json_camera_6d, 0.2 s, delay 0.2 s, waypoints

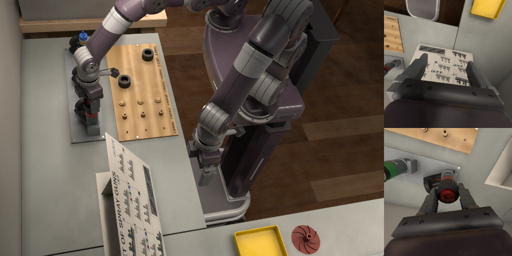R -350 -83 1395, -15 55 82, 60 71 -37, 49. L 21 102 1100, -15 55 82, 22 83 -52, 94. Base. Camera 1315, 15 -55 -82
{"right": {"position": [-0.350, -0.083, 1.395], "rotation": [0.788, -0.433, 0.438, 0.597, 0.713, -0.368], "gripper": 0.049}, "left": {"position": [0.021, 0.102, 1.100], "rotation": [0.963, -0.109, 0.245, 0.225, 0.826, -0.517], "gripper": 0.094}, "base": [0.000, 0.000, 0.000]}

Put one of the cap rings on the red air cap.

{"right": {"position": [-0.349, -0.081, 1.398], "rotation": [0.960, 0.281, -0.017, -0.239, 0.784, -0.573], "gripper": 0.044}, "left": {"position": [0.021, 0.102, 1.100], "rotation": [0.963, -0.109, 0.245, 0.224, 0.828, -0.513], "gripper": 0.094}, "base": [0.000, 0.000, 0.000]}
